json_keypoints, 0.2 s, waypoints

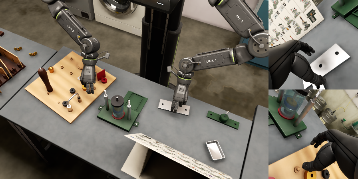R 438 -126 73, 0 0 -100, 94 34 0, 50, tips 13 8 104, 20 70 105, 5 70 105, -8 34 56, -18 33 50. L 323 257 38, 0 0 -100, -98 -18 0, 70, tips 13 2 104, 20 -80 105, 5 -80 105, -8 -34 56, -18 -33 50. Base. Camera 964 340 985, -53 -25 -81, -45 89 2
{"right": {"points": [437.7, -126.0, 193.0, 404.9, -138.2, 73.1, 470.6, -114.7, 73.0], "thumb": [12.9, 8.0, 104.4], "index": [20.0, 70.3, 105.4], "middle": [5.4, 70.5, 105.0], "ring": [-8.3, 33.7, 55.9], "little": [-18.0, 32.9, 50.2]}, "left": {"points": [322.7, 256.6, 158.0, 278.8, 248.7, 37.9, 366.7, 265.2, 38.0], "thumb": [12.6, 1.9, 104.4], "index": [19.9, -79.9, 105.3], "middle": [5.3, -80.5, 105.4], "ring": [-8.1, -33.5, 55.6], "little": [-17.7, -32.7, 50.1]}, "base": [0.0, 0.0, 0.000]}

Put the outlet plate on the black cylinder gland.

{"right": {"points": [437.7, -126.0, 193.0, 404.7, -138.3, 73.1, 470.8, -114.7, 73.0], "thumb": [13.0, 7.7, 104.4], "index": [19.9, 70.1, 105.4], "middle": [5.4, 71.1, 105.0], "ring": [-8.4, 33.7, 55.9], "little": [-17.9, 32.9, 50.3]}, "left": {"points": [322.8, 256.2, 149.4, 278.9, 248.3, 29.4, 366.8, 264.8, 29.4], "thumb": [12.7, 1.9, 104.4], "index": [19.8, -79.8, 105.2], "middle": [5.2, -80.7, 105.4], "ring": [-8.2, -33.5, 55.6], "little": [-17.8, -32.5, 49.3]}}
